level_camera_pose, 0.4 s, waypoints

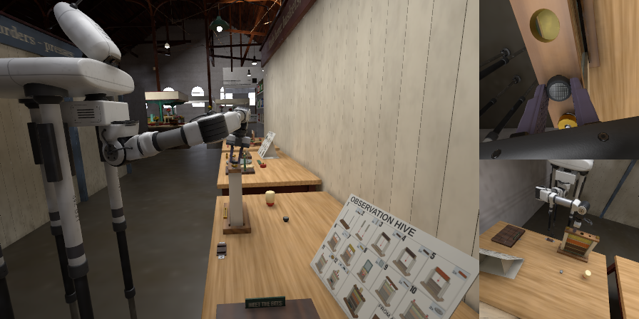R -30 229 1161, -20 98 -1, 98 20 4, 28. Base. Camera 560, -1 19 98, 100 3 0
R492557540480598499598520504028 B500500500

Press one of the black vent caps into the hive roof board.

R492558540491600500599509504000
